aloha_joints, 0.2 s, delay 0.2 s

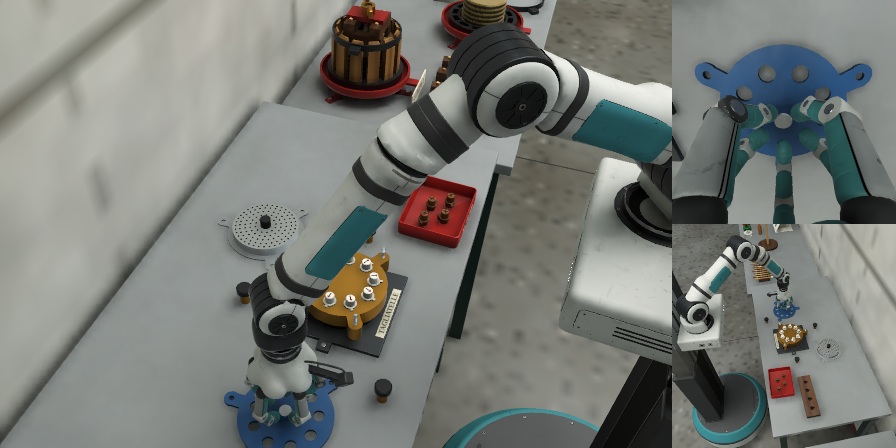R joints -38 56 89 0 35 -2, 522 356 45, 0 0 -100, 77 64 0, 33, tips 0 -25 146, 24 -8 146, 15 20 146, -14 20 146, -23 -8 146. Torso joints 833. Base. Camera 230 870 1010, 27 -67 -69, -92 -39 2
[-0.656, 0.977, 1.546, -0.002, 0.617, -0.042, 0.21, 0.000, -0.025, 0.146, 0.024, -0.008, 0.146, 0.015, 0.020, 0.146, -0.014, 0.020, 0.146, -0.023, -0.008, 0.146, 0.833, 0.000, 0.000, 0.000]

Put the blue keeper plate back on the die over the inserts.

[-0.655, 1.030, 1.524, -0.002, 0.586, -0.042, 0.10, 0.000, -0.016, 0.146, 0.013, -0.005, 0.146, 0.008, 0.011, 0.147, -0.010, 0.015, 0.146, -0.013, -0.004, 0.146, 0.833, 0.000, 0.000, 0.000]
